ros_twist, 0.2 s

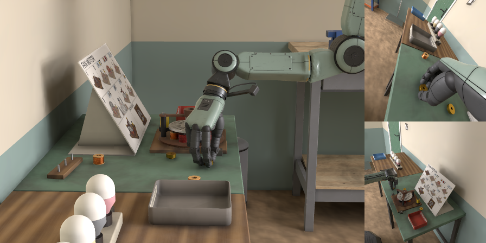R 519 122 20, 0 0 -100, 50 87 0, 17, tips 20 37 148, 31 74 150, 8 74 150, -13 51 68. Base. Camera 529 1663 511, 4 -97 -25, -100 -4 -1

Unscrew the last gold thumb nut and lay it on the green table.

twist: {linear: {x: 0.000, y: 0.000, z: 0.000}, angular: {x: 0.00, y: 0.00, z: 0.00}}
gripper: {position: 0.019}
thumb: {thumb_x: -0.007, thumb_y: -0.053, thumb_z: 0.013}
index: {index_x: 0.003, index_y: 0.028, index_z: 0.008}
middle: {middle_x: 0.001, middle_y: 0.028, middle_z: 0.010}
ring: {ring_x: 0.000, ring_y: 0.000, ring_z: 0.000}
cmd_vel: {linear: {x: 0.000, y: 0.000}, angular: {z: 0.00}}
